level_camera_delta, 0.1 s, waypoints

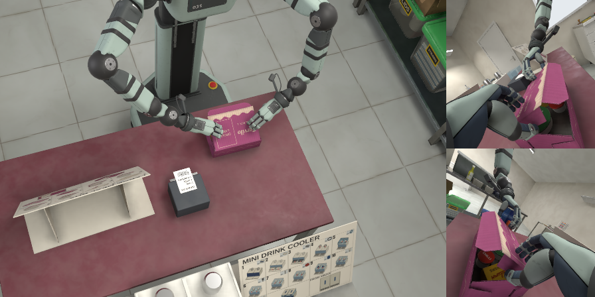R 157 1784 943, 42 88 22, 88 -35 -31, 34, tips 12 16 104, 18 63 105, 4 63 106, -11 63 102. L 304 1781 989, -47 88 -8, 52 35 78, 45, tips 12 -11 105, 18 -68 105, 3 -69 105, -11 -68 102. Base. Camera 1876, 10 90 44, 99 -11 0

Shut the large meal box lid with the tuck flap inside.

R499501500501500500498t499501501i500500500m500499500r500500500 L505488491501500500520t500513499i500490500m500491500r500490500 B500500500
